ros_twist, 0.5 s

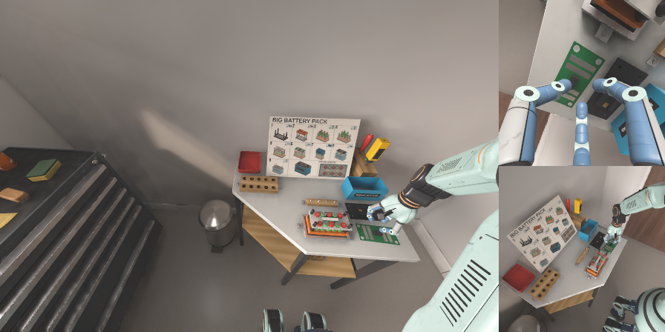R 370 -256 78, 1 1 -100, 100 -6 1, 35, tips 0 -25 147, 22 13 147, -22 12 147. Base. Camera 54 215 682, 69 5 -72, 7 -100 0

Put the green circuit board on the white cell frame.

twist: {linear: {x: -0.001, y: -0.041, z: -0.031}, angular: {x: 0.00, y: 0.00, z: -0.02}}
gripper: {position: 0.034}
thumb: {thumb_x: 0.000, thumb_y: 0.000, thumb_z: 0.000}
index: {index_x: 0.000, index_y: 0.000, index_z: 0.000}
middle: {middle_x: 0.000, middle_y: 0.000, middle_z: 0.000}
cmd_vel: {linear: {x: 0.000, y: 0.000}, angular: {z: 0.000}}
